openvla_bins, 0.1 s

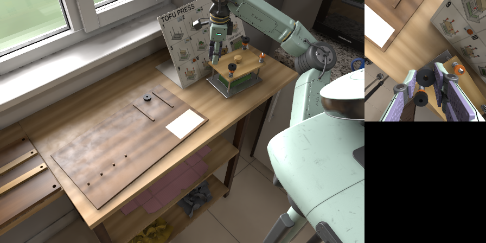R 121 -239 1095, -1 65 76, 6 -76 65, 29. Base. Camera 864, 1 -65 -76

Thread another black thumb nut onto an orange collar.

140 122 129 128 110 107 46 128 128 128
